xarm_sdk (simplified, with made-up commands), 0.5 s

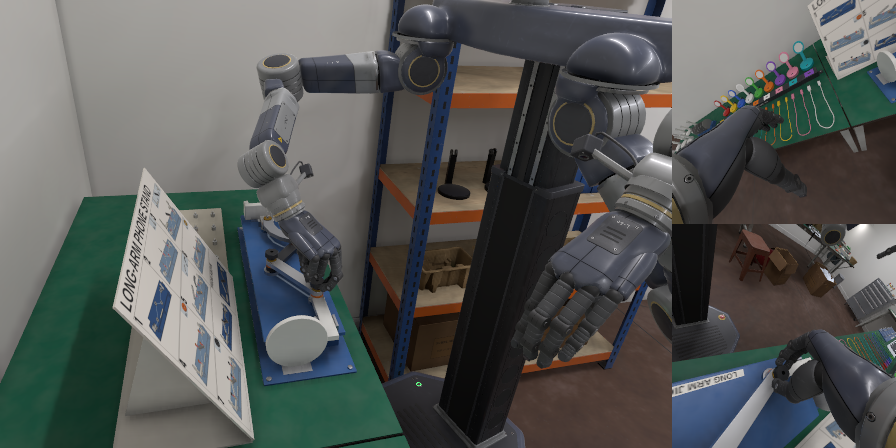R 408 -24 96, 0 -1 -100, -52 85 -1, 20, tips 15 29 124, 24 62 125, 6 65 125, -10 42 56, -22 42 51. L 337 398 279, 0 0 -100, -100 0 0, 96, tips 15 12 123, 21 -106 124, 4 -106 125, -13 -107 122, -28 -104 102. Base. Camera 781 628 613, -47 -75 -47, -87 50 6
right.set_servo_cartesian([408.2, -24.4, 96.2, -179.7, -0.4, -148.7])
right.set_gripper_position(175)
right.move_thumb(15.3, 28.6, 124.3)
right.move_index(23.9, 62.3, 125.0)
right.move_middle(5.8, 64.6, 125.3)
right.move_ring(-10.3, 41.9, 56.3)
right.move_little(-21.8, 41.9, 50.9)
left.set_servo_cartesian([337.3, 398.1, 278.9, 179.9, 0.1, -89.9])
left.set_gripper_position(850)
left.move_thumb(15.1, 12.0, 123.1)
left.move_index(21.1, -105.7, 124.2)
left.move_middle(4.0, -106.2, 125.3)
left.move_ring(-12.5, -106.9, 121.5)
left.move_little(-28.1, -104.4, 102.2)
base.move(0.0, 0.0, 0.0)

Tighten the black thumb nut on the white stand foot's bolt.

right.set_servo_cartesian([408.8, -23.9, 96.5, -179.9, -0.2, -175.5])
right.set_gripper_position(172)
right.move_thumb(15.7, 27.4, 124.1)
right.move_index(23.6, 63.4, 125.1)
right.move_middle(5.8, 65.3, 125.5)
right.move_ring(-10.4, 41.9, 56.5)
right.move_little(-21.2, 41.3, 50.9)
left.set_servo_cartesian([337.4, 398.3, 278.9, 179.8, 0.2, -89.9])
base.move(0.2, -0.2, 0.0)
